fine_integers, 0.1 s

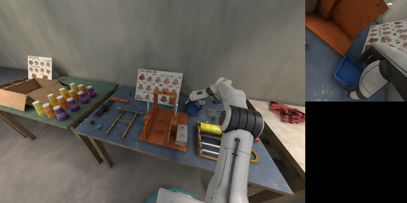R 761 19 27, 17 0 -99, 2 100 0, 55, tips 21 15 177, 22 120 178, 9 62 98, -14 57 87, -30 57 78. Base. Head 15 37. Camera 26 179 606, 77 21 -60, 26 -97 0
76070,1940,2668,322,29726,-13,5475,2144,1492,17686,2154,11992,17812,891,6203,9784,-1397,5717,8699,-2990,5666,7834,0,0,0,2638,6464

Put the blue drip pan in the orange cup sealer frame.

76067,1925,4224,324,29724,-15,3983,2237,2772,17585,2252,10733,17733,891,6203,9381,-1397,5825,8307,-2991,5764,7546,19,-1,3,2638,6464
